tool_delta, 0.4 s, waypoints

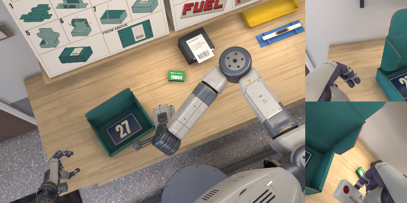R 31 1186 224, 22 97 6, -28 0 96, 19, tips 15 23 124, 15 68 126, 7 45 63, -10 43 56, -22 42 51. L -310 1179 60, 47 84 27, 49 0 -87, 50, tips 15 -14 125, 23 -79 125, 6 -80 125, -9 -40 66, -21 -39 60. Base. Camera 1332, -1 97 24, 100 1 0

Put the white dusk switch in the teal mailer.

R604504502494501477485t501515497i501485496m500500500r500500500l500500500 L500500500500500500501t500500500i500500500m500500500r500500500l500500500 B500500500
